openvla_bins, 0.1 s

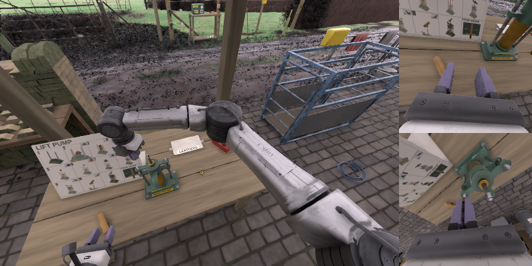R -255 84 547, 0 67 74, 98 14 -13, 3. L -357 374 521, -11 -43 90, 99 -9 8, 43. Base. Camera 1520, 0 -68 -74

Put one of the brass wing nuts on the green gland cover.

126 133 129 128 129 129 0 128 128 128 128 128 128 118 128 128 128
